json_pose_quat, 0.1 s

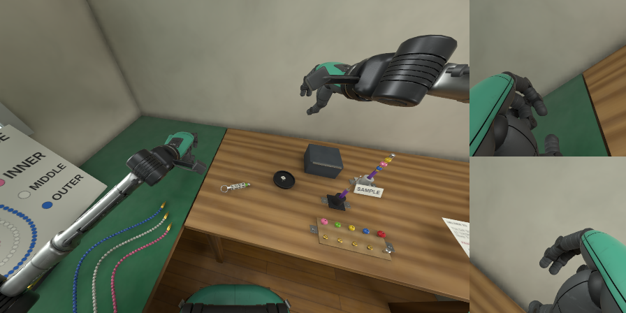R 540 -195 1085, 45 3 -89, 89 4 46, 42, tips 15 19 124, 24 75 125, 7 75 125, -10 41 66, -22 40 59. L 534 141 899, 44 -7 -90, -89 13 -44, 14, tips 18 -26 107, 18 -67 107, 6 -44 74, -10 -40 66, -22 -39 59. Base. Head 0 38. Camera 147 0 1282, 69 0 -72, 0 -100 0
{"right": {"position": [0.540, -0.195, 1.085], "rotation": [0.160, 0.671, 0.703, 0.171], "gripper": 0.042, "thumb": [0.015, 0.019, 0.124], "index": [0.024, 0.075, 0.125], "middle": [0.007, 0.075, 0.125], "ring": [-0.010, 0.041, 0.066], "little": [-0.022, 0.040, 0.059]}, "left": {"position": [0.534, 0.141, 0.899], "rotation": [0.146, -0.638, 0.736, -0.174], "gripper": 0.014, "thumb": [0.018, -0.026, 0.107], "index": [0.018, -0.067, 0.107], "middle": [0.006, -0.044, 0.074], "ring": [-0.010, -0.040, 0.066], "little": [-0.022, -0.039, 0.059]}, "base": [0.000, 0.000, 0.000], "head": [0.001, 0.663]}

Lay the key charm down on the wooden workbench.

{"right": {"position": [0.540, -0.196, 1.085], "gripper": 0.041, "little": [-0.021, 0.039, 0.059]}, "left": {"position": [0.537, 0.144, 0.902], "rotation": [0.147, -0.635, 0.738, -0.175], "middle": [0.006, -0.044, 0.073], "little": [-0.021, -0.040, 0.059]}}
